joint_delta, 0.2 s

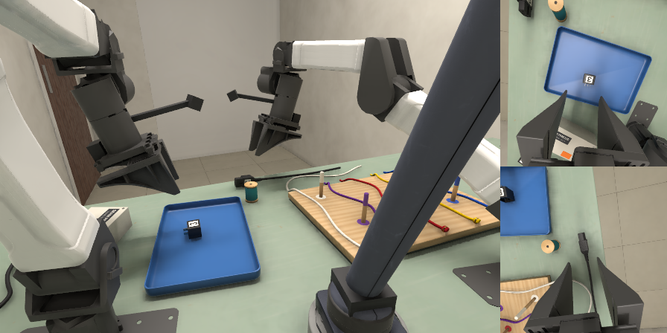R joints 30 59 27 89 72 109, 466 38 99, -8 32 -94, 98 20 -1, 45. L joints 0 -20 126 69 75 99, 267 214 115, 8 -25 -96, -99 -14 -4, 55. Camera -194 125 307, 93 -10 -36, -13 -99 -5

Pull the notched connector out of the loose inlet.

R500487505500499500500 L498500500506498496500
